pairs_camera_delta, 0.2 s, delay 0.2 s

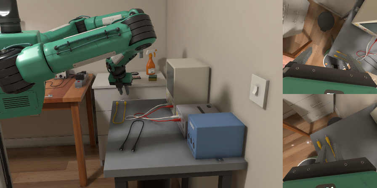R -88 -10 1319, 14 67 73, 97 3 -22, 24. L -22 -223 1420, 2 95 30, 33 28 -90, 110. Base. Camera 470, -2 -95 -30

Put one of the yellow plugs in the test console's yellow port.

R: position x=-37 y=+8 z=+28 rotation rx=-0.3 ry=-13.8 rz=-4.1 | L: position x=+0 y=+0 z=+0 | base forward=+0 left=+0 turn_left=+0.0
